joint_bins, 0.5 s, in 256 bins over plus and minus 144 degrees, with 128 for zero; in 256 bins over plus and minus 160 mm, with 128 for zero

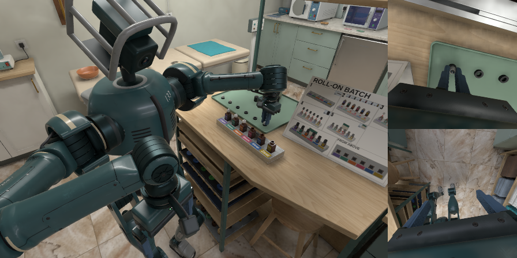R joints 113 53 -91 120 -70 98 -112, 366 -199 232, 0 0 -100, 0 -100 0, 110. L joints 103 16 112 102 81 63 138, 250 584 29, 0 -1 -100, -95 32 0, 14. Torso joints 440. Base. Camera 580 -348 685, -53 60 -60, 77 64 -4

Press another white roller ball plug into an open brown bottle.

128 128 128 128 128 128 128 255 132 124 123 131 124 131 129 1 128 128 128 128
